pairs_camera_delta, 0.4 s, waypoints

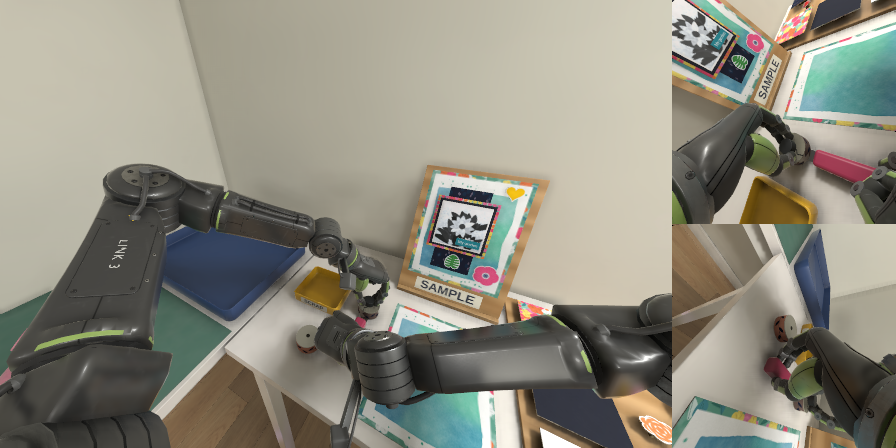R 15 265 480, 26 53 80, -85 -27 45, 20, tips 15 27 124, 24 62 125, 6 62 125, -10 43 56, -22 42 51. L 85 189 558, 0 85 52, -97 12 -19, 18, tips 15 -29 124, 25 -60 126, 6 -62 125, -11 -42 56, -22 -42 51. Base. Camera 495, 0 -86 -51

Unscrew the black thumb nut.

R: position x=+0 y=+0 z=+0 rotation rx=+0.0 ry=+0.1 rz=+0.0 grip=-15 thumb thumb_x=+4 thumb_y=+24 thumb_z=-8 index index_x=-2 index_y=-15 index_z=-5 middle middle_x=-1 middle_y=-9 middle_z=-4 ring ring_x=+0 ring_y=-1 ring_z=+0 little little_x=+0 little_y=+0 little_z=+0 | L: position x=+0 y=+0 z=-1 rotation rx=-0.6 ry=-24.1 rz=-14.4 grip=-15 thumb thumb_x=+2 thumb_y=-14 thumb_z=-4 index index_x=-2 index_y=+9 index_z=-3 middle middle_x=+0 middle_y=+7 middle_z=-3 ring ring_x=+0 ring_y=+0 ring_z=+0 little little_x=+1 little_y=+1 little_z=+1 | base forward=+0 left=+0 turn_left=+0.0
